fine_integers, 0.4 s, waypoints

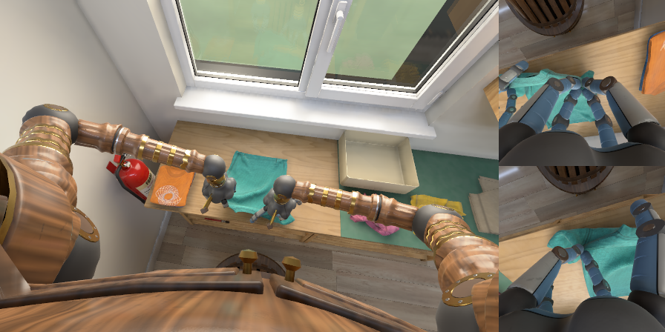R 408 -64 911, 0 0 -100, 87 50 0, 0, tips 0 -9 181, 116 0 177, 0 9 180, -116 0 177. L 410 176 980, 0 0 -100, -50 87 0, 4, tips 0 12 179, 11 -3 179, 1 -11 179, -14 0 179. Base. Camera 100 11 1896, 46 7 -88, 15 -99 0
40797,-6448,91065,-15773,-27148,43,0,0,-856,18085,11591,38,17686,-20,927,17982,-11582,-1,17694,41014,17634,97976,8073,-30336,30,359,0,1203,17950,1145,-330,17869,116,-1117,17926,-1352,37,17915,0,0,0

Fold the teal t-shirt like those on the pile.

40351,-4264,88910,-15768,-27149,51,0,0,2282,15888,11669,38,17652,-18,-3070,14865,-11652,-1,17663,40626,19214,97511,8064,-30333,9,0,0,-1598,16011,-2529,-27,15023,2,2693,14927,2417,49,15079,-4,9,4
